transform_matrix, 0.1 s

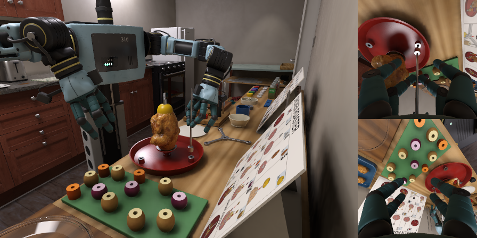R 464 -257 1014, 21 31 -93, -83 56 -1, 52, tips 18 -34 131, 19 34 131, -19 34 131, -19 -34 131. L 512 34 944, -10 -40 -91, 97 -25 0, 61, tips 18 39 131, 19 -38 131, -19 -9 130, -19 9 130. Base. Camera 929 -463 1197, -66 67 -34, 71 70 -2
right matrix: -0.516 -0.830 0.214 0.464 -0.770 0.558 0.309 -0.257 -0.376 -0.005 -0.927 1.014; gripper: 0.052; thumb: 0.018 -0.034 0.131; index: 0.019 0.034 0.131; middle: -0.019 0.034 0.131; ring: -0.019 -0.034 0.131
left matrix: 0.225 0.969 -0.101 0.512 0.884 -0.247 -0.398 0.034 -0.410 0.001 -0.912 0.944; gripper: 0.061; thumb: 0.018 0.039 0.131; index: 0.019 -0.038 0.131; middle: -0.019 -0.009 0.130; ring: -0.019 0.009 0.130
base: 0.000 0.000 0.000

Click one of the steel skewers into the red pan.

right thumb: 0.018 -0.035 0.131; index: 0.019 0.033 0.130
left matrix: 0.225 0.969 -0.101 0.512 0.884 -0.247 -0.398 0.034 -0.411 0.001 -0.912 0.943; gripper: 0.060; thumb: 0.018 0.038 0.131; middle: -0.019 -0.004 0.128; ring: -0.019 0.004 0.128
